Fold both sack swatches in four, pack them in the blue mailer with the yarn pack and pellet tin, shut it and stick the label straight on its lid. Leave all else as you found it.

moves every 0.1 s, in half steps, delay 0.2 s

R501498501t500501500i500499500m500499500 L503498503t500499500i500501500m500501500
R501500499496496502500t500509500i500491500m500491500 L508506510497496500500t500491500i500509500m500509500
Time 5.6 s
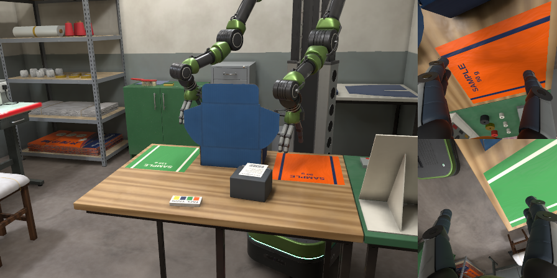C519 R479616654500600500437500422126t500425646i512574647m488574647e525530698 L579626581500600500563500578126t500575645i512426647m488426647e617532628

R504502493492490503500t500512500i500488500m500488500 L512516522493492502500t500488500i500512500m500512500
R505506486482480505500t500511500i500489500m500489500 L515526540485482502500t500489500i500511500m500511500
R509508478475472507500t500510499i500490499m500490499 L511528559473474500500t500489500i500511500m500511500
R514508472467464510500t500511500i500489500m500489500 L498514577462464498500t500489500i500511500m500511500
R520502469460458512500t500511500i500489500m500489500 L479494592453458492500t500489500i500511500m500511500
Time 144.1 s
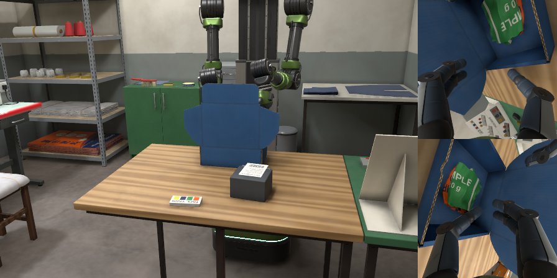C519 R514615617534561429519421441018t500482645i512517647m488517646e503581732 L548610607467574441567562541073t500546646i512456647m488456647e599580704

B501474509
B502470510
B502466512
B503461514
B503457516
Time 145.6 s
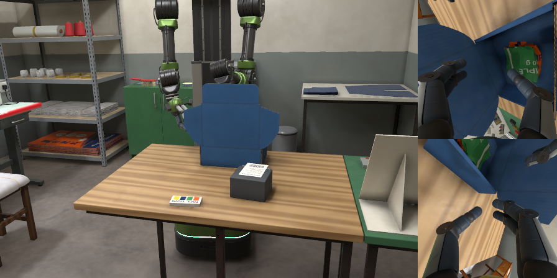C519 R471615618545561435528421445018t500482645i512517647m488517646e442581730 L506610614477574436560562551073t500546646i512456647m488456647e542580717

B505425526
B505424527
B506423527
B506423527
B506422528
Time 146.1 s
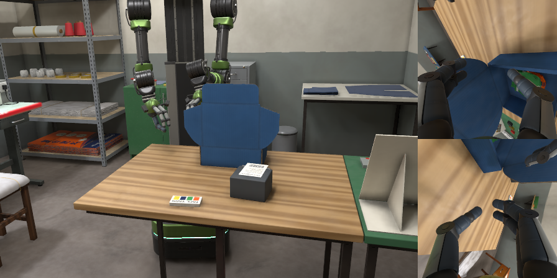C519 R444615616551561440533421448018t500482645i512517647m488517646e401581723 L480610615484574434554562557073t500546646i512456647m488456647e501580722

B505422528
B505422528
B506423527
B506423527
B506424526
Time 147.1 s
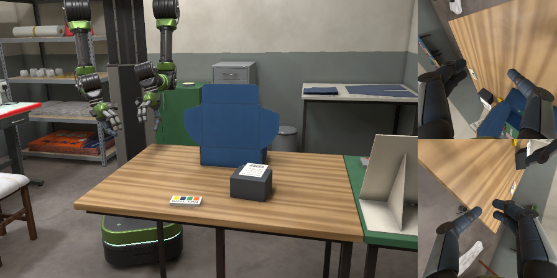C519 R395615604562561451543421455018t500482645i512517647m488517646e333581701 L430610610497574433543562566073t500546646i512456647m488456647e431580718

B504437522
B504440521
B504444520
B503447519
B503451518
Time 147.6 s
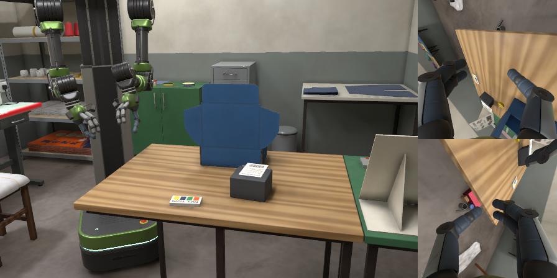C519 R376615596566561456546421459018t500482645i512517647m488517646e306581688 L410610605502574433537562569073t500546646i512456647m488456647e403580713

B503454516
B503458515
B502462513
B502467512
B501472510
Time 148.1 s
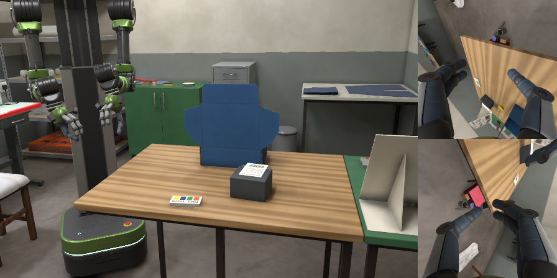C519 R362615589568561460548421462018t500482645i512517647m488517646e288581678 L396610600506574433533562571073t500546646i512456647m488456647e383580708

B501476508
B501481506
B501486505
B501491504
B500495502
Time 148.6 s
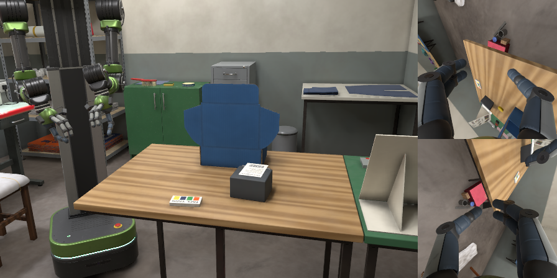C519 R355615585569561462549421463018t500482645i512517647m488517646e279581672 L388610597508574433531562572073t500546646i512456647m488456647e373580705

B502497502
B508496504
B516491508
B524487512
B532483517
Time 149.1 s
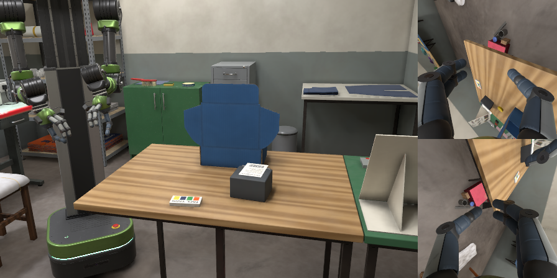C519 R355615584570561463550421464018t500482645i512517647m488517646e278581668 L388610596509574433530562572073t500546646i512456647m488456647e372580702

B539479520
B545476523
B550473526
B555472529
B559470531
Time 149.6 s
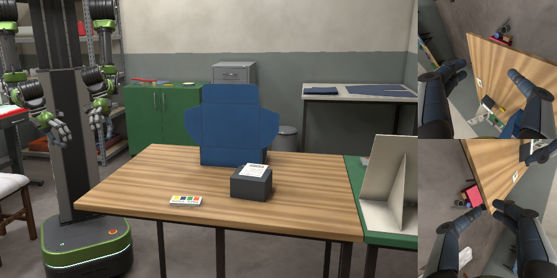C519 R362615565572561468552421467018t500482645i512517647m488517646e281581642 L395610580514574434525562574073t500546646i512456647m488456647e372580684

B561468532
B563467533
B564467533
B564467533
B562468533
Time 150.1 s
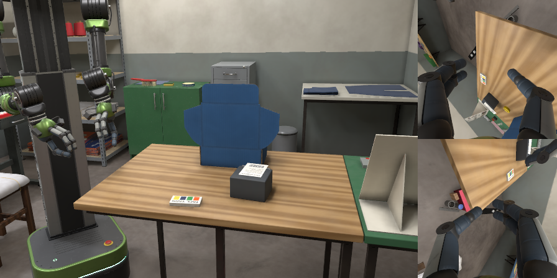C519 R376615540575561475555421473018t500482645i512517647m488517646e286581612 L407610558520574436517562577073t500546646i512456647m488456647e373580662

B559469532
B556471529
B552473527
B547476524
B540478521
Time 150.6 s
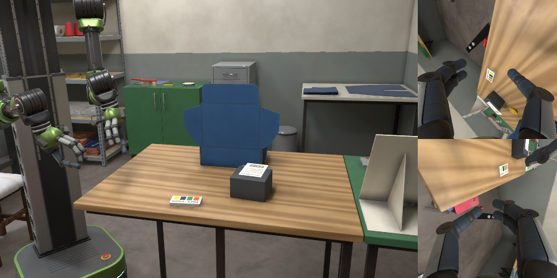C519 R394616513577561484558421479018t500482645i512517647m488517646e297581575 L423610534527574438509562578073t500546646i512456647m488456647e377580634

B534482518
B527486514
B519490510
B511493506
hold
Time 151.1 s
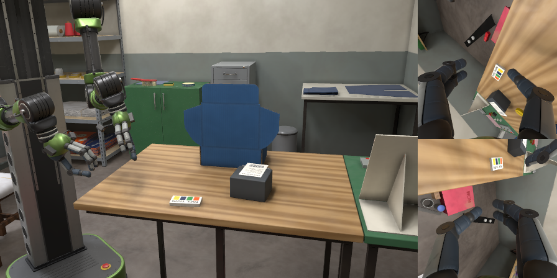C519 R407616497578561490559421483018t500482645i512517647m488517646e306581552 L434610520532574441503562579073t500546646i512456647m488456647e382580617

hold
hold
hold
hold
hold
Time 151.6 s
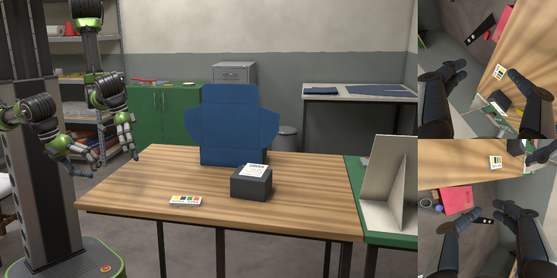C519 R409615496578561490559421484018t500482645i512517647m488517646e307581549 L436610519532574441502562578073t500546646i512456647m488456647e383580614

hold
hold
hold
hold
hold
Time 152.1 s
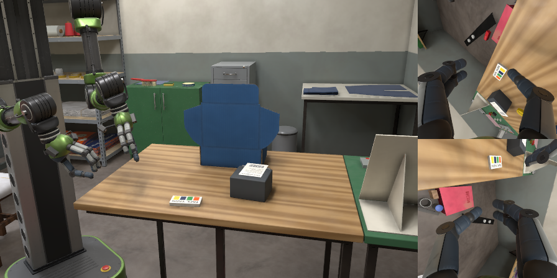C519 R409615495578561490560421484018t500482645i512517647m488517646e307581549 L436610519532574441502562578073t500546646i512456647m488456647e383580614

hold
R499502501 L499502501
R499514501e501514499 L499514501e501514499
R499532501e501532499 L499532501e501532499
R499550501e501548499 L499548501e501548499
R499558501e501556499 L499558501e501556499
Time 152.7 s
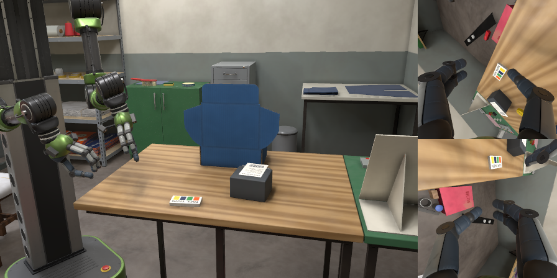C519 R409616495578561490560421484018t500482645i512517647m488517646e307583549 L436611519532574441502562578073t500546646i512456647m488456647e383582614

R499554501e501558499 L499554501e501558499
R499540501e501548499 L499542501e501548499
R499522501
hold
hold
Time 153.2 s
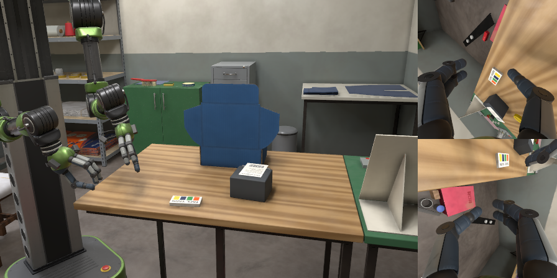C519 R409626495578561490560421484018t500482645i512517647m488517646e307591549 L436621519532574441502562578073t500546646i512456647m488456647e383590614

hold
L515502498506498497500
L535506494512494492500
L562508489521490486500
L584512485527486482500
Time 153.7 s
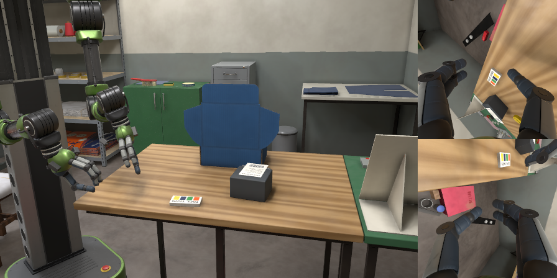C519 R409627496578561490560421484018t500482645i512517647m488517646e307593549 L438622519534575442502560580073t500546646i512456647m488456647e384591613

L605514479534482477500
L621516477541480473500
L626522474545480471500
L626528471548482471500
L615526472545488474500
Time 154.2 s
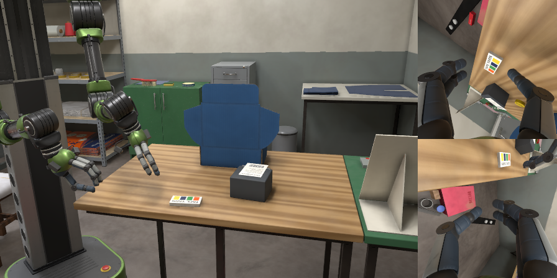C519 R409627495578561490560421484018t500482645i512517647m488517646e307593549 L455625516548579462501544590073t500546646i512456647m488456647e390586600

L601520473542494481500
L580510481535500488500
L562502489527502494500
L538498497518502498500
L520496499
